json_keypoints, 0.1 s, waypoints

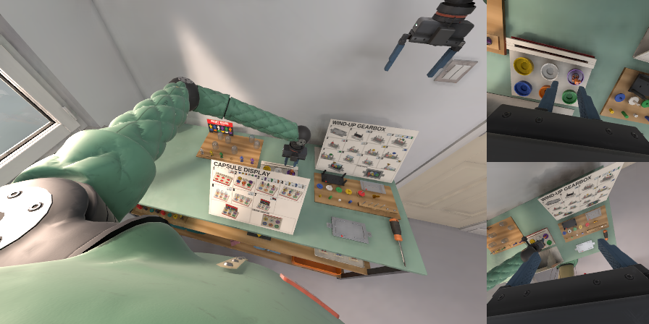R 851 -255 594, 0 0 -100, 0 -100 0, 110. L 732 -3 117, 1 0 -100, 16 -99 0, 37. Base. Head 22 52. Camera 138 24 837, 56 23 -79, 37 -93 -1
{"right": {"points": [851.1, -255.3, 713.5, 851.0, -190.2, 593.6, 850.9, -320.2, 593.5]}, "left": {"points": [730.8, -2.7, 236.8, 736.7, -31.0, 116.8, 727.5, 25.5, 116.7]}, "base": [0.0, 0.0, 0.000], "head": [0.384, 0.906]}

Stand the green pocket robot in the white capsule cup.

{"right": {"points": [850.9, -254.1, 713.7, 850.9, -189.2, 593.7, 850.8, -319.2, 593.8]}, "left": {"points": [727.7, 66.5, 242.3, 732.5, 37.7, 122.5, 723.2, 94.2, 122.2]}, "base": [0.2, 0.3, -0.001], "head": [0.383, 0.903]}
